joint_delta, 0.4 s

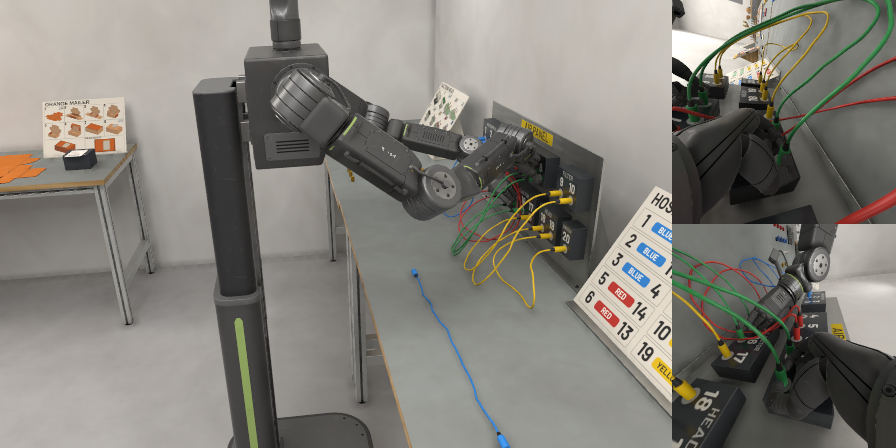R joints 47 7 -44 73 46 -49 -65, 654 43 213, 67 2 -74, 3 100 6, 9, tips 16 23 90, 15 53 93, 5 37 53, -8 36 47, -18 35 42. L joints 47 31 -56 57 102 -39 -111, 651 178 89, 60 -6 -80, 1 100 -6, 2, tips 14 -28 90, 15 -48 93, 5 -37 53, -9 -36 47, -18 -35 42. Torso joints 880. Base. Camera 32 -1291 687, 8 92 -38, 99 -10 -5

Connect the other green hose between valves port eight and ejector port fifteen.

R506496501486507499496504t498498500i499505499m500500507r500498506l500498511 L504495499490501495499498t503480488i505520484m500500500r500500500l500500500 B500500500
